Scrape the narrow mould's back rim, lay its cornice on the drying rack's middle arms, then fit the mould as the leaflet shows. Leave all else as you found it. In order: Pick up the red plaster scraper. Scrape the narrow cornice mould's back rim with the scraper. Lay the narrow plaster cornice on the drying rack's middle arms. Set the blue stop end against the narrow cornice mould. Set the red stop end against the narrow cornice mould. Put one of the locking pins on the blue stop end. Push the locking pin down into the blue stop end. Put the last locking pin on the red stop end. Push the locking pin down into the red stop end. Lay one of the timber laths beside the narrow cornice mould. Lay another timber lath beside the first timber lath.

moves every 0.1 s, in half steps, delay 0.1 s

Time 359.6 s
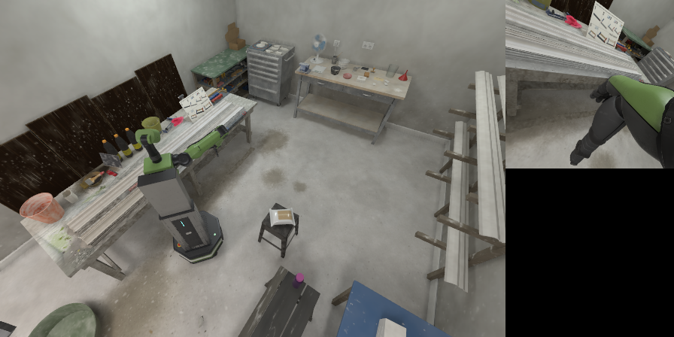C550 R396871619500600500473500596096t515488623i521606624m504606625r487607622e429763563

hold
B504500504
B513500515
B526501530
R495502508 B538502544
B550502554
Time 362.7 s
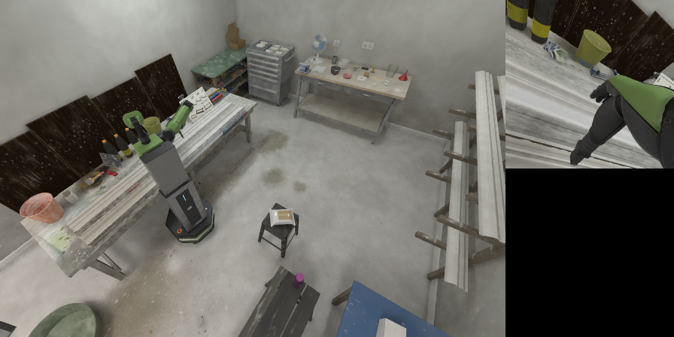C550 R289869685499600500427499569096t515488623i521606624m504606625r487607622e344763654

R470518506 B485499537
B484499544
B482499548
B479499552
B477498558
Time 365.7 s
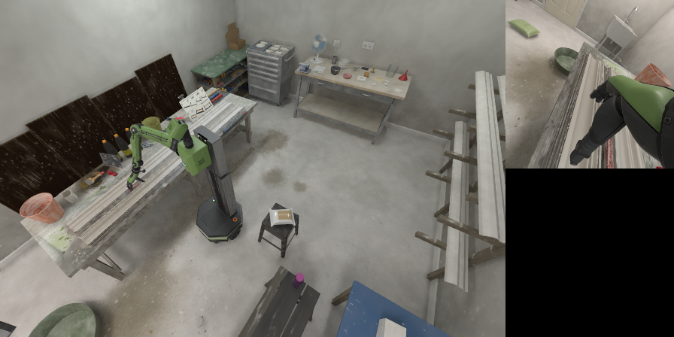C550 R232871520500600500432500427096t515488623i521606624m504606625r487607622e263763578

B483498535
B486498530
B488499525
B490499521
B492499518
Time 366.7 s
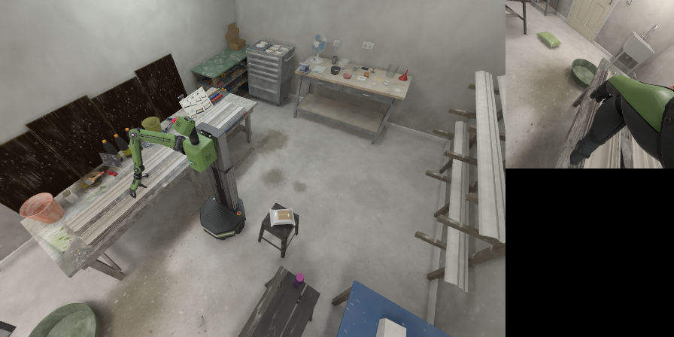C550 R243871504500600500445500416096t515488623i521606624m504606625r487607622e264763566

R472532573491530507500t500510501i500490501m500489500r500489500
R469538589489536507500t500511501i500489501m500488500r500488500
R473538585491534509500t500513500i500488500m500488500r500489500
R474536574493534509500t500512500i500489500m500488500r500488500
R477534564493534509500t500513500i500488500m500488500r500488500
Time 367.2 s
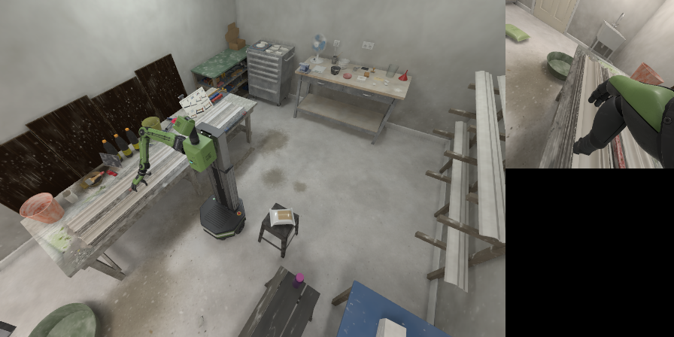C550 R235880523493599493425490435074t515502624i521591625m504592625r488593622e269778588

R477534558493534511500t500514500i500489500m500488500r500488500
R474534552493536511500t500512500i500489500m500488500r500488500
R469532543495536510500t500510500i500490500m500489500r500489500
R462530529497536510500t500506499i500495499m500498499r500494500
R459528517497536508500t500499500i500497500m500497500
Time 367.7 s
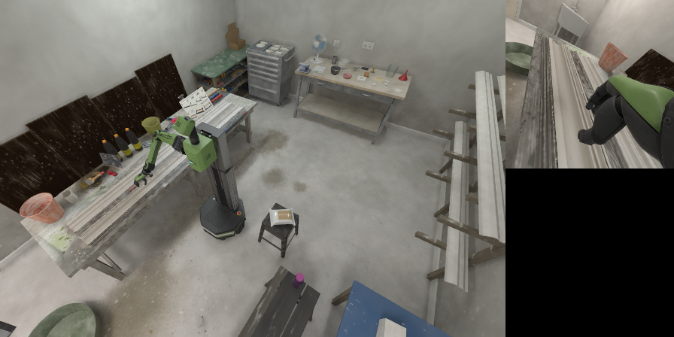C550 R227889537481598491409479464038t515520624i521574626m504573625r488573622e284803605

R455526510499536506500t500503500i500496500m500498500r500499500
R448522502500536504500t501517496i500489498m500493499
R444516497500536502500t500504500i500497500m500499500
R439510491500536500500t500496501i500503501
R435506489502536496500i500506501
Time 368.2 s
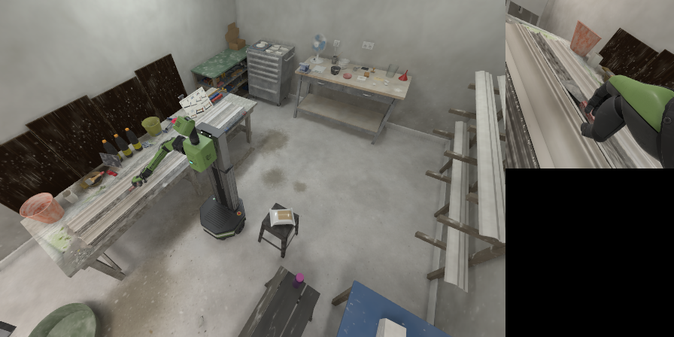C550 R214896538475597498403475497024t515529623i521567625m504570625r488572622e293829597

R433500494501536494500
R434496498501536492500
R438494505499536490500
R443496511497534488500
R447500518497534486500
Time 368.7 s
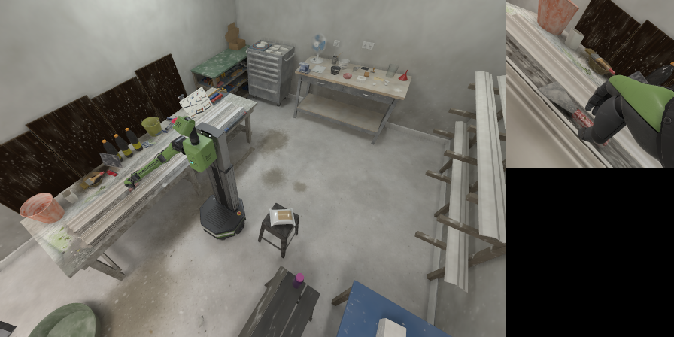C550 R197898537485599505406484530034t515522624i521571625m504571625r488572622e288838572

R456504528495534484500
R471512533493532485500
R485516535493528487500
R496510524495516492500
hold
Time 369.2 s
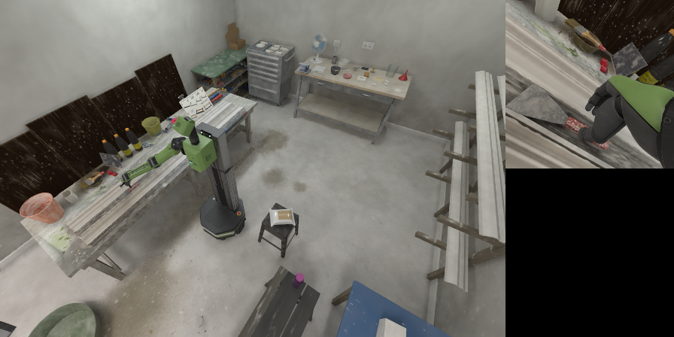C550 R189901543500600501417500556034t515522624i521571625m504571625r488572622e278830551

R500498504500502500500
hold
hold
R504500502502498500500
R508500501504498498500
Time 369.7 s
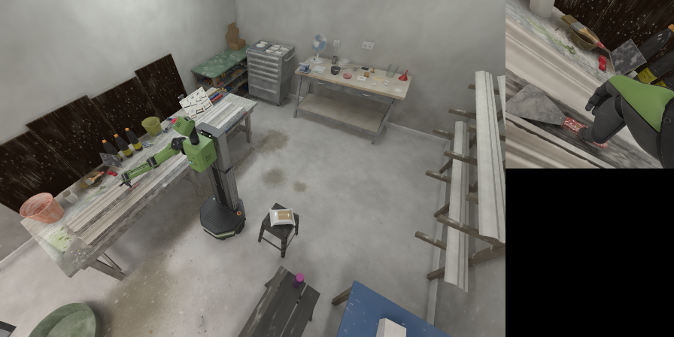C550 R189901544501600501418500557034t515522624i521571625m504571625r488572622e277828550

R506500501
hold
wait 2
R500510500e502512502
R502526500e502530502
R500540500e500540500
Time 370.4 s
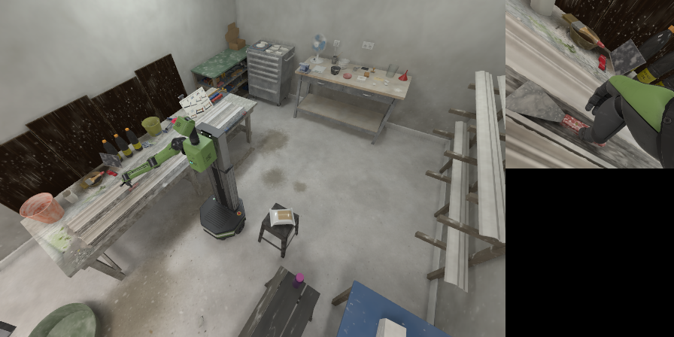C550 R190902544502600503417500556034t515522624i521571625m504571625r488572622e277830551

R498542498e500544500
R500534498e500540502
R500520500e500524502
hold
Ri500504501m500502501
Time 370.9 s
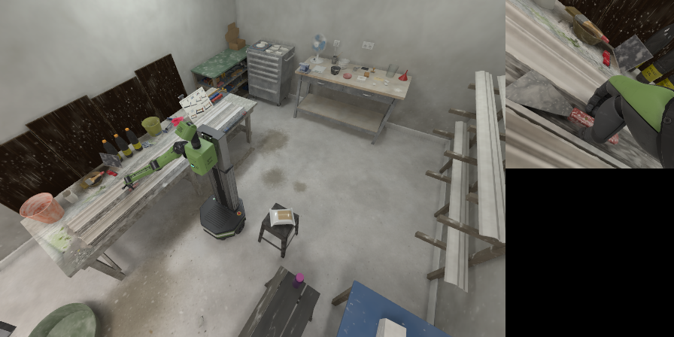C550 R190910544501600503417499556032t515522624i521568625m504570624r488572622e277840551

hold
Rm500503502
Ri500506502m500504502
R502510502500500498500t500509500i500495501m500494501r500491500
Rt500505499i501500500m500500501r500493500
Rt501516496i500493498m500495499r500493500
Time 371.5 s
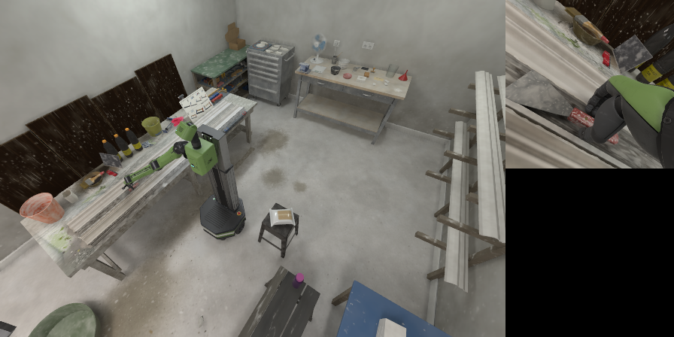C550 R190910544501600503417499556029t515524625i521568626m504569625r488570622e277840551

Rt502527491i499487496m500493498r500495500
Rt503533486i499482494m500491497
Rt503529488i499482494r501493498
Rt503529487i500481493m501490496r501492497
hold
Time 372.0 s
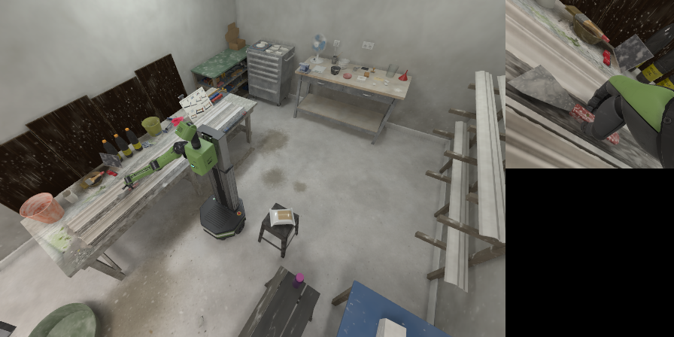C550 R190911544501600503417499556015t516533623i520564625m504564625r487563622e277840551

Rr500494498
Rt502530487m500491497
hold
R502502500
R502490500e502488500
R500474500e500470500
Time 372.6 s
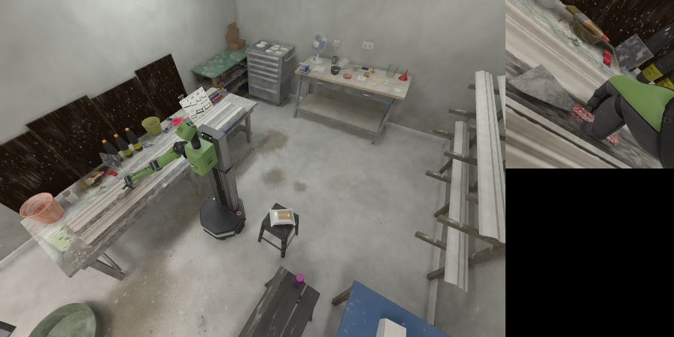C550 R190911544502600503417500556015t517533624i522563625m504563625r487562622e277840551

R500456502e500462502
R502444502e501460506
R502446502e500458504
R502454500t500530486e500458502
R502454500e500458502
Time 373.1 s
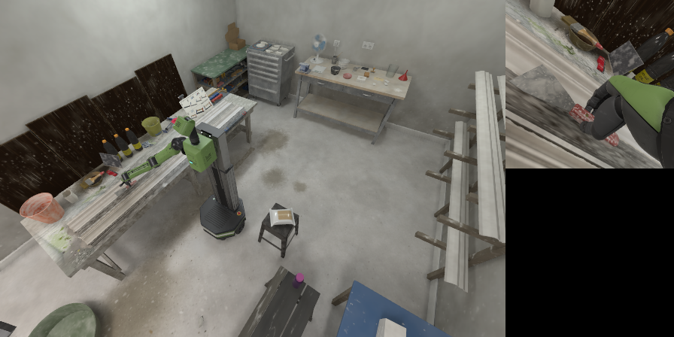C550 R190899544501600504418499557015t517533624i522563625m504563625r487561622e277829552

R502454500e500456500
R502454502e500456500
R502454500e500456500
R502462500e500456498
R500476500e500464496
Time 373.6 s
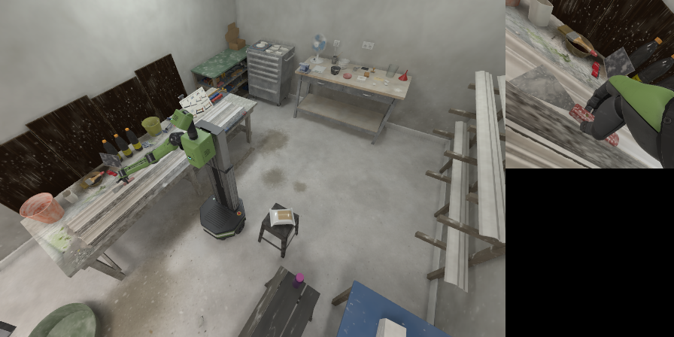C550 R190886544501600503418499557015t517533623i522563625m504563625r487562622e277817552

R500490500e500484496
Rt499529486r501495498
hold
hold
hold
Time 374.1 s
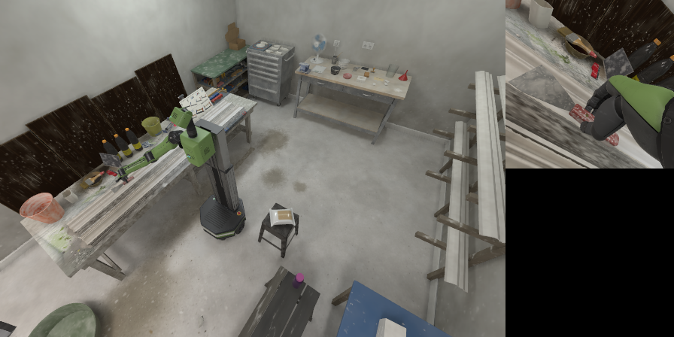C550 R190885544502600503417500556015t517533623i522563625m504563625r488562622e277812551

R504498524512490499500
R510498547522478498500
R513498555526474498500
R512498551526476496500
R514496549526476496500
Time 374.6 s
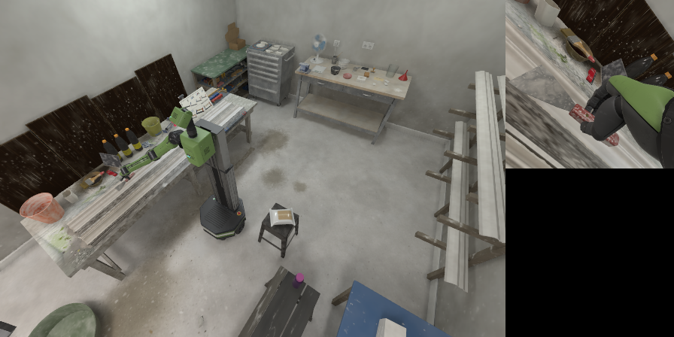C550 R192884554501598519410493542015t517533623i522563625m504563625r488562622e280815559

R516494547526476496500
R516492547526476494500
R516490547526476494500
R516488549528478494500
R516488547527478492500
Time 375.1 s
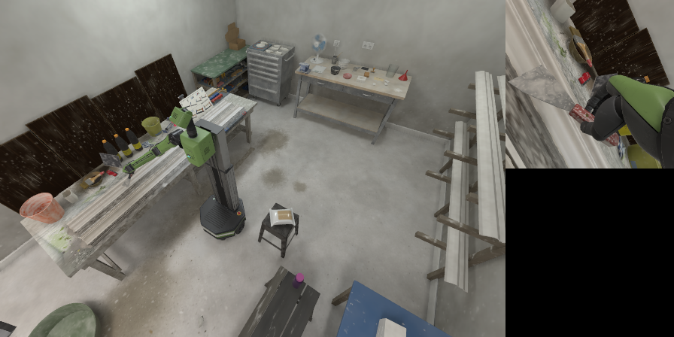C550 R196882569498590543402490518015t517533623i522563625m504563625r488562622e284817573

R516488547527480492500
R518488547527480492500t498530487m500492496
R518486547527480490500
R520484548529482490500
R520484548529482490500
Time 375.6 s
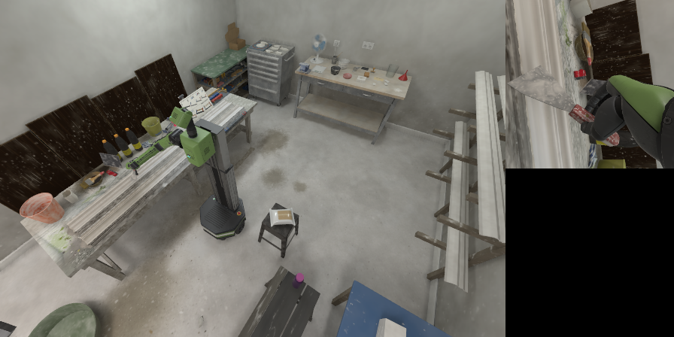C550 R200878583495576565400496497015t516532623i522562625m504563624r488562622e287813586

R520486546529482490500
R522486546529484488500
R522486544529486488500
R524486544529486486500
R524488546529484486500
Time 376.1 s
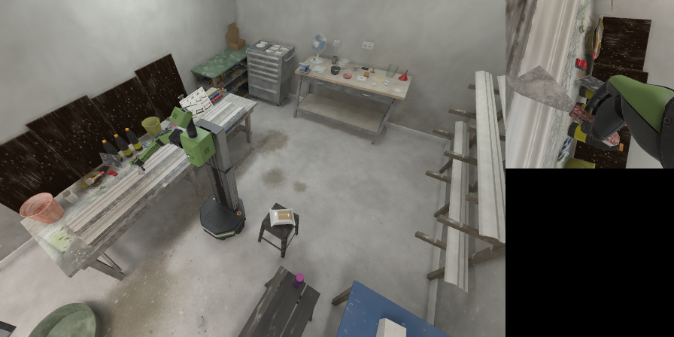C550 R206873597490556582402510481015t515532623i522562625m504562624r488562622e289807596

R528490546529486486500
R530492546529486484500
R532496545529488482500
R532496547529488482500
R536500547527488482500
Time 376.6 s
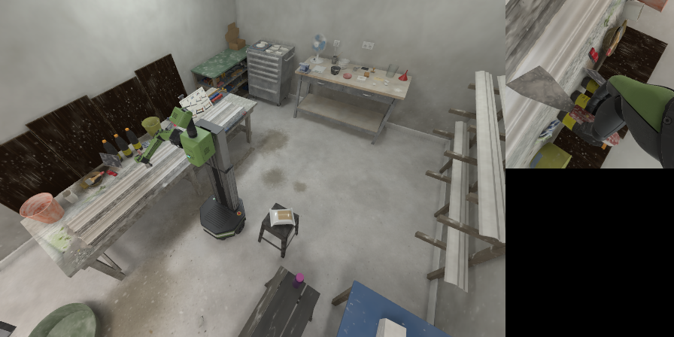C550 R213870610484533593408531474015t515532623i522562625m504562624r488562622e290800604

R540502549526490480500
R542504551526490478500
R547508552526490478500
R551510556526492476500
R555512558524494474500
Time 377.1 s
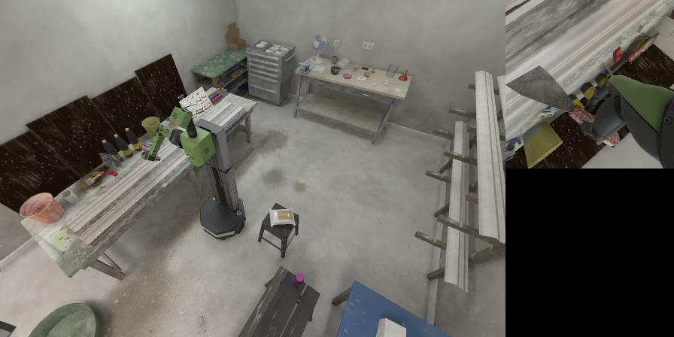C550 R224871624478512597420554475015t515532623i522562625m504562624r488562622e293795610

R559516559522494474500
R563516563522494472500
R568514565522496472500
R572514566520496472500
R574514568520498470500
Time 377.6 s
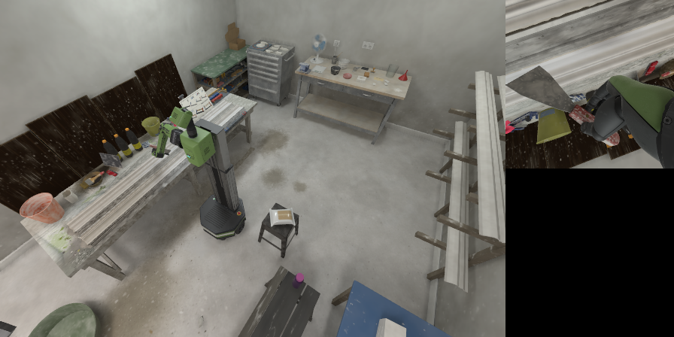C550 R241874642473497596438577485015t515532623i522562625m504563624r488562622e298792616

R578512568520498470500
R580508568518498470500
R573504562514498473500
R546502540509500483500
R515502513
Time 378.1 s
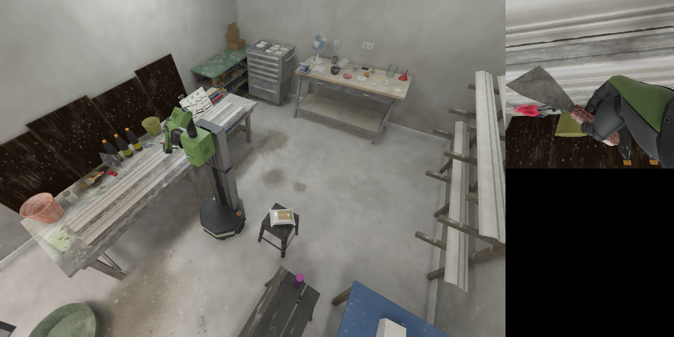C550 R260875660469489594460592498015t515532623i522562625m504563624r488562622e307789623

R502502500
hold
hold
B498500500
B493500500
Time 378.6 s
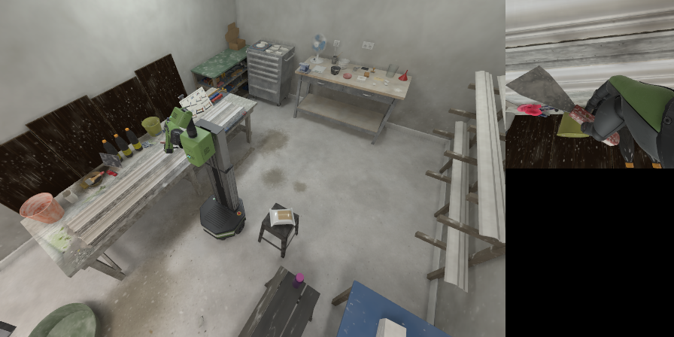C550 R261876660469488594461592499015t515532623i522562625m504563624r488562622e308790623

B488500500
B484500500
B480500500
B475500500
B470500500
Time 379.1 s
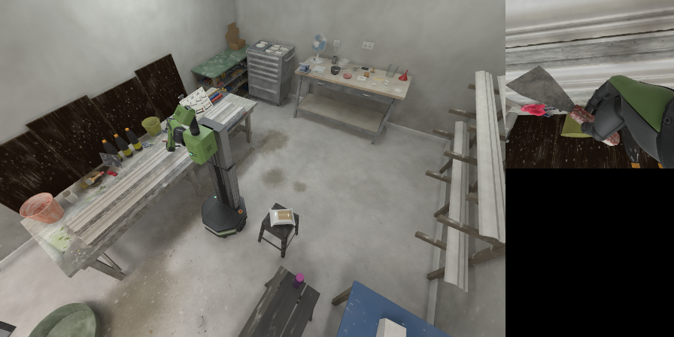C550 R265876667469488594461592499015t515532623i522562625m504563624r488562622e312790629

B466500499
Rt501531486m501492497 B462500499
B458500500
B454500500
B451500500
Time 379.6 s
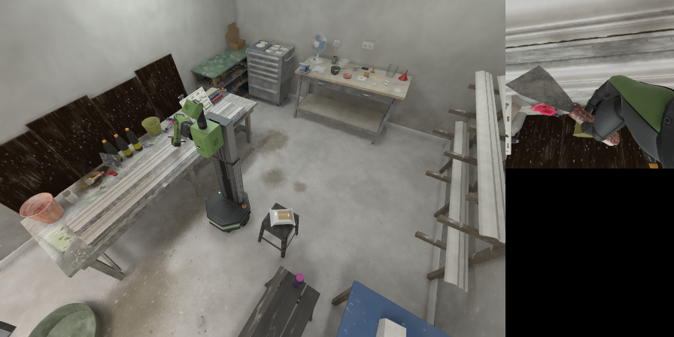C550 R277876684469488594461592499015t516532623i522562625m504563624r488562622e322790645

B448500501
B444500501
B440500501
B438500500
B436500500
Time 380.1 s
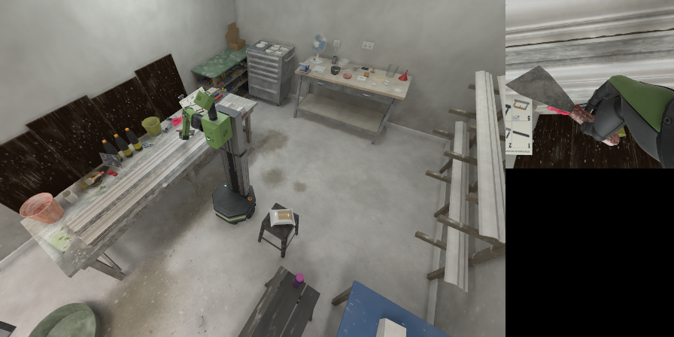C550 R293876710469488594461592498015t516532623i522562625m505563624r488562622e338790670

B433500501
B432500501
B430500501
B429500501
B428500501
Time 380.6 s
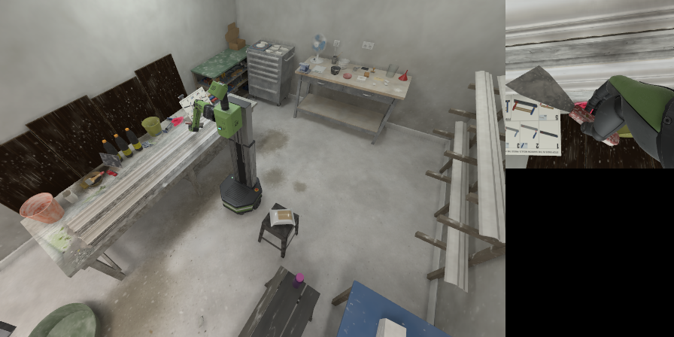C550 R313876741468488594461592498015t516532623i522562625m505563624r488562622e358790701

B427500500
B426500500
B426500501
B425500501
B426500501
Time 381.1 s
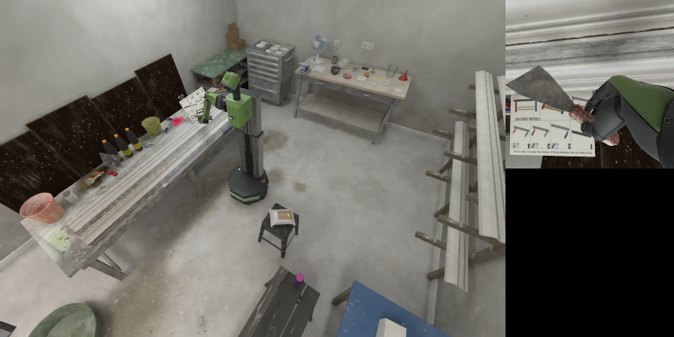C550 R335876775468488594461592498015t516532623i522562625m505563624r488562622e380790735

B427500501
B428500501
B429500501
B431500500
B433500500
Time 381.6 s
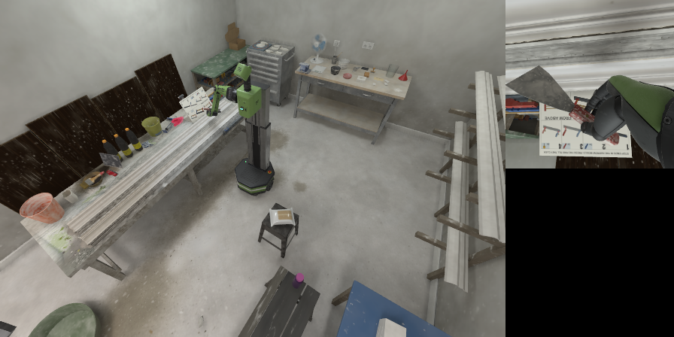C550 R356876808468488594461592498015t516532623i522562625m505563624r488562622e402790768

B435500501
B438500501
B440500500
B442500500
B445500501
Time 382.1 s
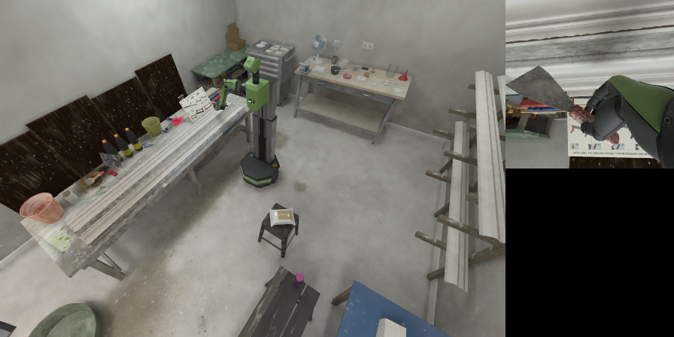C550 R375876837468488594461592498015t516532623i522562625m505563624r488562622e421790798

B450500501
B453500500
B456500500
B461500500
B465500501
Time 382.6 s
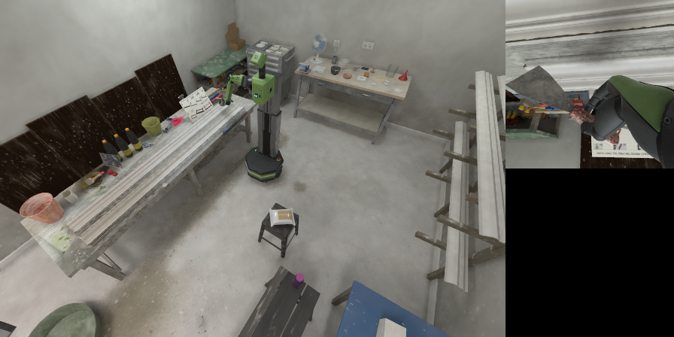C550 R389876860468488594461592498015t516532623i522562625m505563624r488562622e435790821

B469500501
B473500500
B478500500
B483500500
B487500500
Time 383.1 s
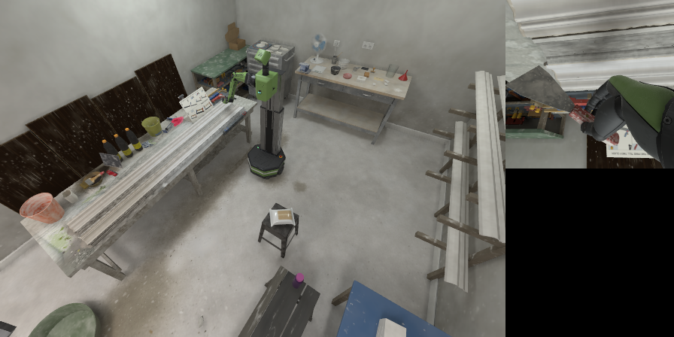C550 R397876872467488594461592498015t516532623i522562625m505563624r488562622e444790835

B492500500
B496500500
hold
hold
hold
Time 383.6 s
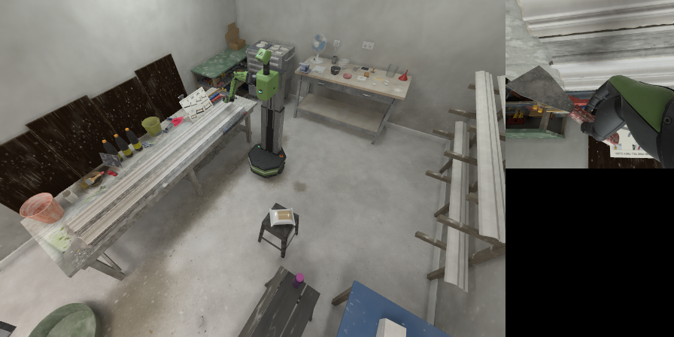C550 R399876875467488594461592498015t516532623i522562625m505563624r488562622e446790838

hold
R507518509490502501500
R513538517478504500500
R516544519474504500500
R518542519474506500500
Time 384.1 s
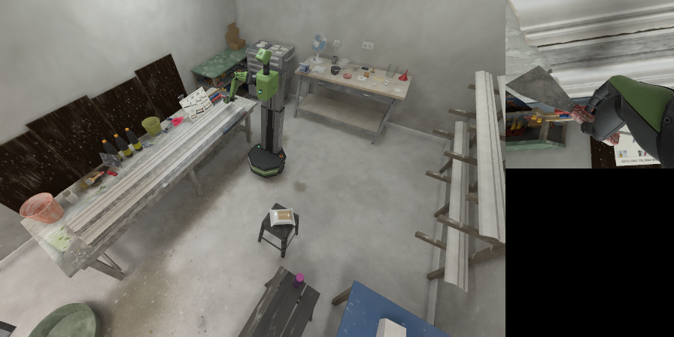C550 R400881877469498595461591489015t516532623i522562625m505563624r488562622e448791839

R512540521472504500500t502531487i498482493
R502534524470504501500
R500524518476504502500
R496516504484502501500
R484508479492498501500t504531486i500485494m500493497r501494498
